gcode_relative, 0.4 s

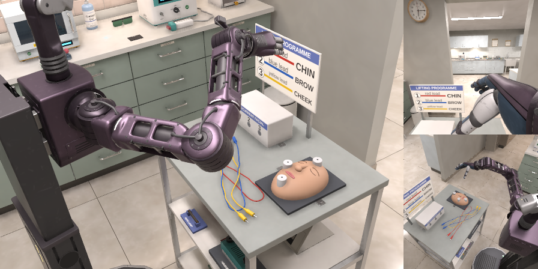R 530 -260 476, 47 56 -68, 86 -45 23, 81, tips 13 -10 103, 18 89 104, 3 90 105, -11 90 102, -24 88 86. Base. Camera -228 -1000 938, 48 66 -57, 78 -63 -8

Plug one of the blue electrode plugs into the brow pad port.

G91 G1 X0.4 Y0.5 Z0.0
M100 (base) 54.5 80.9 10.9
